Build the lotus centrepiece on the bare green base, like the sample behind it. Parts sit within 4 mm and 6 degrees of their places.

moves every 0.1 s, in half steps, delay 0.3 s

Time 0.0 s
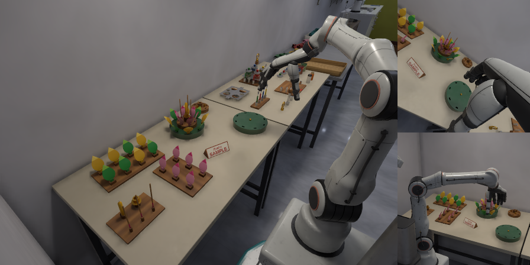C535 R585603474500600501423500563136t521485675i530648677m506649678r482650673l460647646e602552355

hold
R500496500
R500486500e500488500
R501474498e500474500
R501464498e501462498
R498456499e500458500
R498446499e500456500
R500448500e499458502
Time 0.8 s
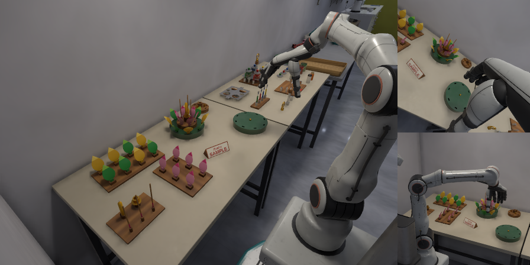C535 R585599474500600500423500563136t521485675i530648677m506649678r482650673l460647646e602550355

R500454500e500458500
R501460498e500458500
R501458498e500458500
R500458500e500458500
R500458500e500458500
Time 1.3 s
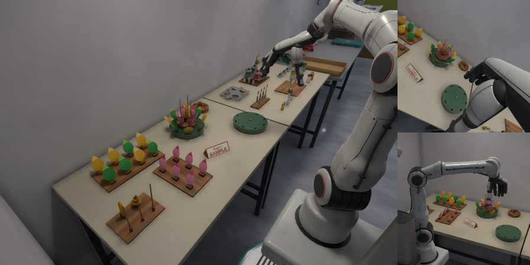C535 R585586474500600500423500564136t521485675i530648677m506649678r482650673l460647646e602538356

R500460500e500458500
R501458498e500458500
R501456498e500458500
R500458500e500458500
R498460499e500458500
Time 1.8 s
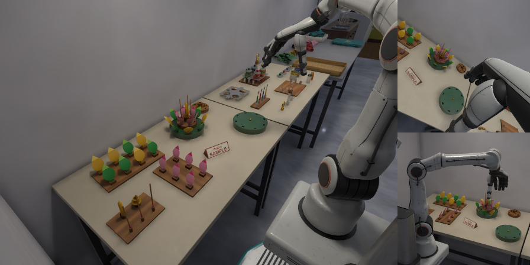C535 R585574474500600500423500563136t521485675i530648677m506649678r482650673l460647646e602525356

R498458499e500458500
R501456498e500458500
R501462498e500458500
R500470500e499458497
R498482499e501472498
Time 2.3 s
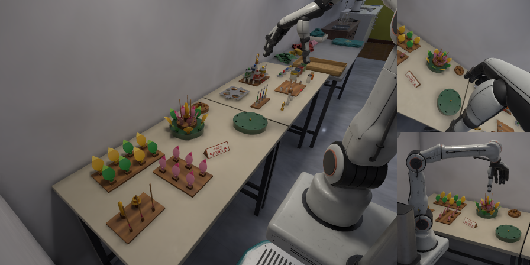C535 R585563474500600500423500563136t521485675i530648677m506649678r482650673l460647646e602515356

hold
hold
hold
hold
hold
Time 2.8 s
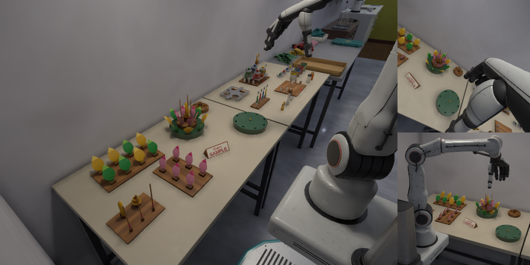C535 R585558474500600500423500563136t521485675i530648677m506649678r482650673l460647646e602507355

B502501500
B509506500
B521515500
B533524500
R491500500 B542530499
B546532499
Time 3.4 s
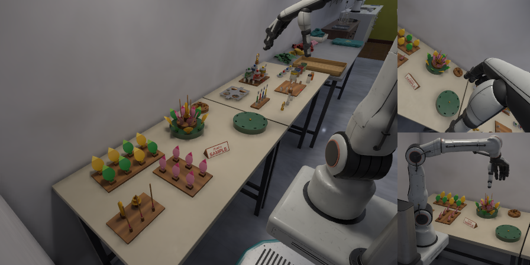C535 R583558474499600501423499564136t521484675i530648677m506649678r482650673l460647646e601507355

B546532499
B541529500
B533524500
B522515500
hold
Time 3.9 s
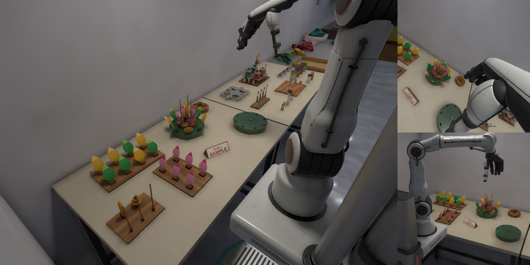C535 R554558477500600500423500564136t521484675i530648677m506649678r482650673l460647646e574507358

hold
hold
hold
hold
hold
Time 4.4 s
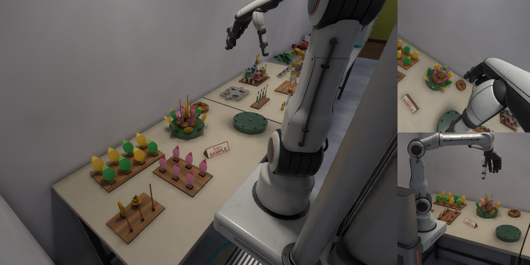C535 R546558477500600501423500564136t521484675i530648677m506649678r482650673l460647646e562507359

hold
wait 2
Ri501500500r500489502l500498501
Ri502500500m502500500r500447494l502472509
Ri503500500m503500500r502412457l508428497
Rr503424428l510412459
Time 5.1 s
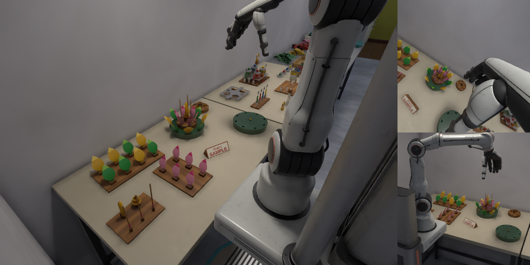C535 R545558477500600500423500564136t521484675i530648677m506649678r482650673l460647646e562507359

Ri502500500r502462435l506441434
Rr501493467l502479446
Rl500500475
Rr501500497l501500497
R496508507500502500500t500505501i500496501m500495500r501501493l501501495
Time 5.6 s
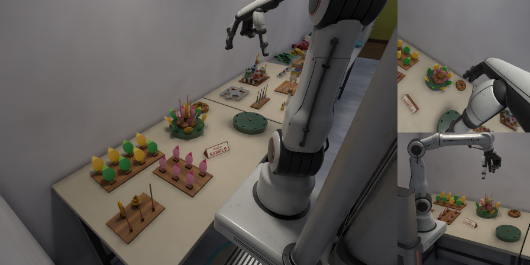C535 R546558477500600501423500564136t521484675i534648677m509649678r485557601l469554593e562507359

R488522519500506500500t500506502i500494502m500497501
R480538534500512500500t500501500i500497501m500498500
R474550545500516500500t500501500m500498500
R470562557500518500500
R465572565503522499500
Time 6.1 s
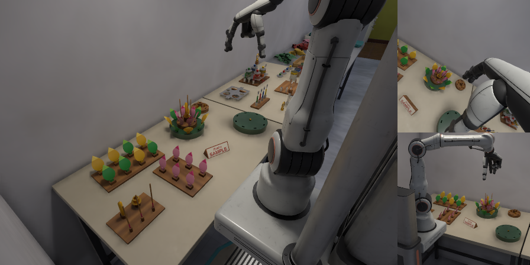C535 R544561480500600500425500566135t521489676i534644678m509646678r486557594l470556585e563507360

R460578572503524499500
R459578573504524500500
R459580573504524500500
R460580572504526500500
R460580572504526500500
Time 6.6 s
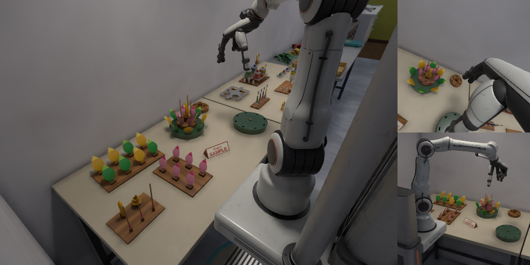C535 R535580497501600498439502579134t522489676i534644678m508644678r486557594l470556584e563508371

R460578572504524500500
R459578573504524500500
R459578573504524500500
R459580573504524500500
R460578572506524501500
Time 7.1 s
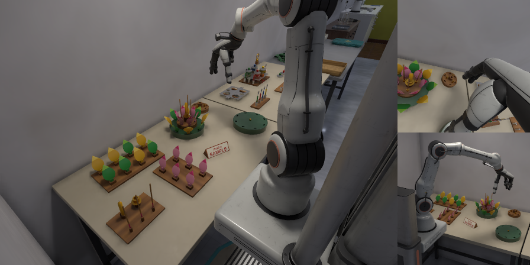C535 R524601517501600498459502591133t522489676i534644678m508644678r486557594l470556584e559512389

R460578572504526500500
R460578572504526500500
R459578573504524500500
R462576573504524500500
R464574569505522498500
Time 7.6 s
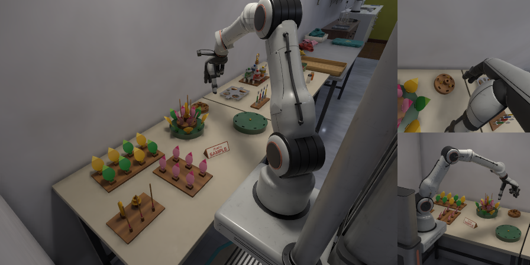C535 R513623537500600498481502598133t521489676i534644678m508644678r486557594l470556584e551522410

R465574567505522498500
R466568559504520500500
R472562553504518500500
R479552541504514500500
R488540523504508500500
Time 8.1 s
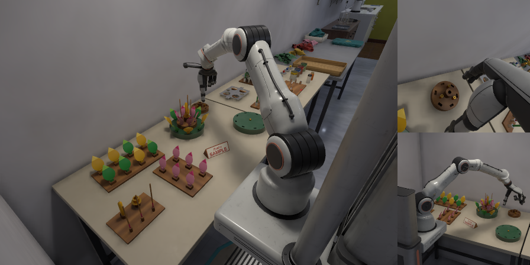C535 R502644556500600498502502600133t521489676i534644678m508644678r486557594l470556584e540543430

R495524509504504500500
R501508503503502499500
R500500500
hold
hold
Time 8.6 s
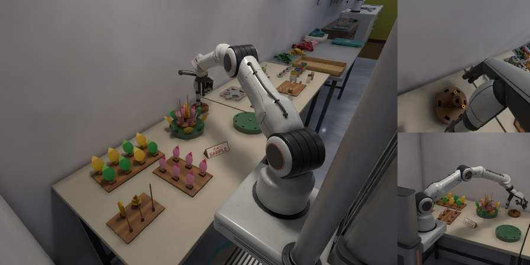C535 R498656564500600499511501599133t521489676i534644678m509644678r486557594l470556584e535559438

hold
hold
R502494496
hold
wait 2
R499514493
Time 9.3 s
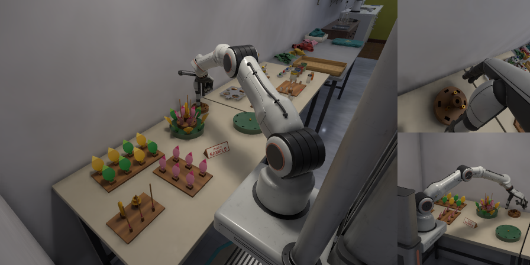C535 R498655564500600500512500599133t521489676i534644678m508644678r486557594l470556584e535559438

R499530488
R499544488
R499546493t500504501i500498500m500498500
R500542496t500507501i500496500m500495500
R501532498
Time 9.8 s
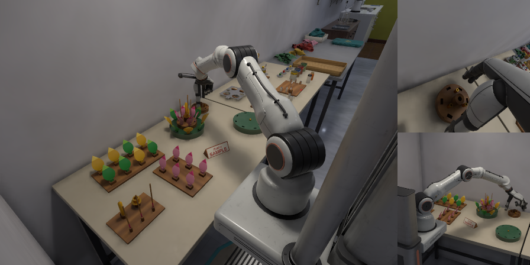C535 R498660563500600500511500599133t521489676i534644678m508644678r486557594l470556584e535560438

R500514500t500504500i500497500m500495500
Rt500502500i500497500m500495500
Rt500502500i500496500
Rt500503500m501495500
Ri500497500m501495500
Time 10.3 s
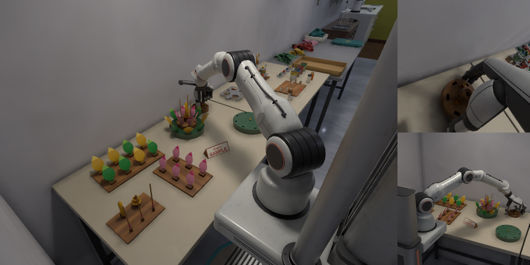C535 R498669563500600500511500599121t522496677i534639678m508638678r486557594l470556584e534564440

Ri500497500m500495500
R502498496t500502500i500497500m500501500
Ri500497500
Rt499502500i500497500
Rt499502500i500497500
